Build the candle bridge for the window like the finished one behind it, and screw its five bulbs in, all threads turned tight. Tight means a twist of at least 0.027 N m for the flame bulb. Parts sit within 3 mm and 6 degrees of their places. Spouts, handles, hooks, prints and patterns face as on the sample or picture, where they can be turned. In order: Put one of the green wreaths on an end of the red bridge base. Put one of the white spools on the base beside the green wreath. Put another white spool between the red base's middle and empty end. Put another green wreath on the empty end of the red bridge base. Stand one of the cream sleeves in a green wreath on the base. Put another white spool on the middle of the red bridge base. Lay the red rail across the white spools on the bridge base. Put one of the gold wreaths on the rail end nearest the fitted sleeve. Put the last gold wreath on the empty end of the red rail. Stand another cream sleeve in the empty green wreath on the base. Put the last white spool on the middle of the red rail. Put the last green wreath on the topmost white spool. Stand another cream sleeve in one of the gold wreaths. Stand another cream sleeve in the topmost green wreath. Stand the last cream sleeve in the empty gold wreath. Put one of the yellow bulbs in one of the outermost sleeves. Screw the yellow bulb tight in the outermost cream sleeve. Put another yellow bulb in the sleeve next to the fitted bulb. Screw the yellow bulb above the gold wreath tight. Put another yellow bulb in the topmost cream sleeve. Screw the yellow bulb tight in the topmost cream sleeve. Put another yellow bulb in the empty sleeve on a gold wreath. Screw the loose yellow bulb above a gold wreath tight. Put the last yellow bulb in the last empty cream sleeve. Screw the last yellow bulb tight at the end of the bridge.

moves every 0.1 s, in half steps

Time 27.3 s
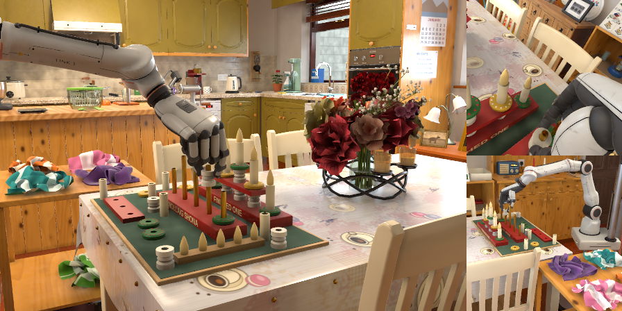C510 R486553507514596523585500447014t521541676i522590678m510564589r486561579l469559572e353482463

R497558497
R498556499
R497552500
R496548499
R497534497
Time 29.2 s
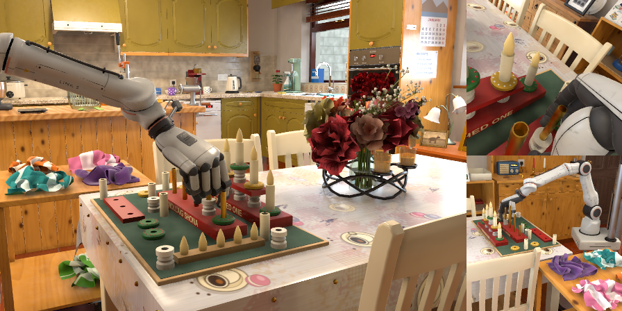C510 R486569507514596523585500447027t521533676i522600678m509562596r486559585l469557578e355483464

Rm500500503r500500505l500500504
Rm500500503r500500503l501500502
R497490497m500500503r500500503l501500502
R497476497m500499505l501500502
R498458496m500500503r500499502l500500502
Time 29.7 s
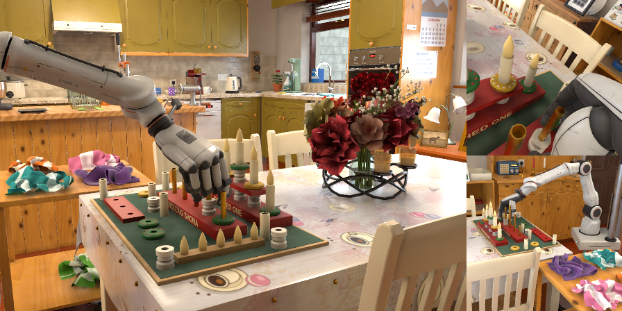C510 R486567507515596523585500447027t521533676i522601678m509562603r486558592l469556583e355483464

R498444493500502500500m500500502
R493440478500504500500l501499501
R485446453500504500500
R478460427500506500500
R473478409500506500500
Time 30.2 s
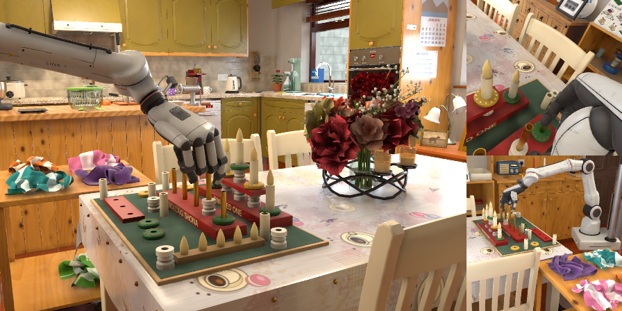C510 R483554498516596522583499444027t521533676i522601678m509562605r486557594l470555584e348480460

R471490399500508500500
R471500399502508501500
R469510397500508500500
R469518397499508502500
R471522399499508502500
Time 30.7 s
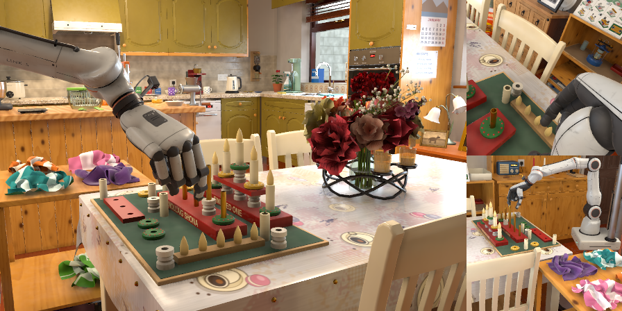C510 R475555470517596522579500438027t521533676i522601678m509562605r486557594l470555584e335477452

R472528403500506500500
R471534407500506500500
R475538421499508502500
R483536443497508500500
R489532467
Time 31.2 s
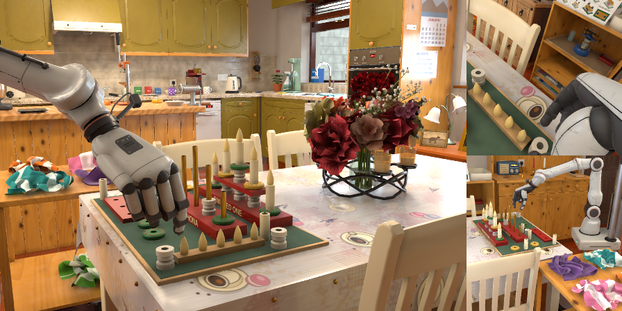C510 R469564447518596522575501434027t521533676i522601678m509562605r486557594l470555584e330476450

R495520488
R498510496
hold
hold
R498498499500502500500
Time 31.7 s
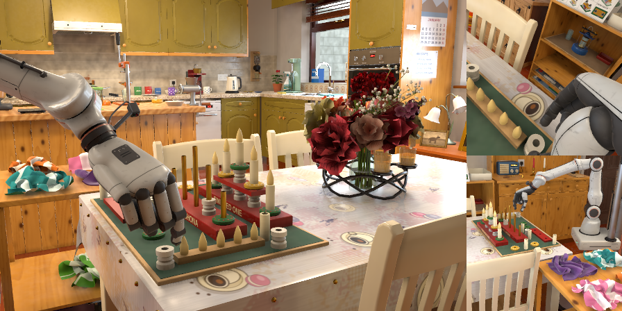C510 R468567446519596521575500433027t521533676i522601678m509562605r486557594l470555584e330476450

R498498499
hold
R500504500
R500514500
R500524500
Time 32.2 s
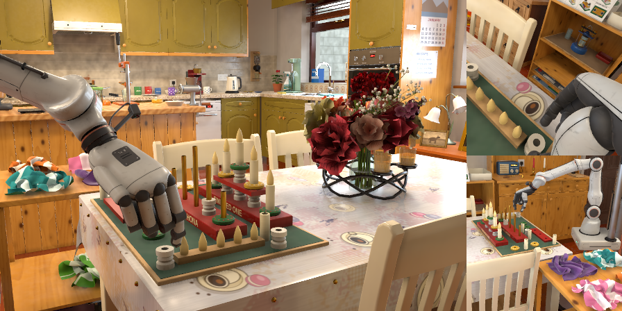C510 R468569446519596521574500433027t521533676i522601678m509562605r486557594l470555584e331476450

R500530500
R498528499
R497520500
R498510499
R498504499
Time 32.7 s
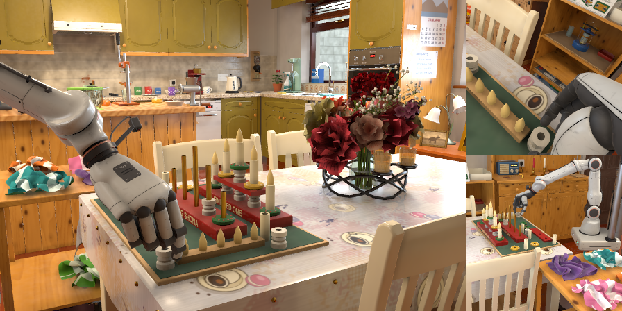C510 R468575446519596521574500433027t521533676i522601678m509562605r486557594l470555584e333477450

hold
hold
hold
Rt501504500i500496500
Rt501510500i500490500
Rt501506500i500493500
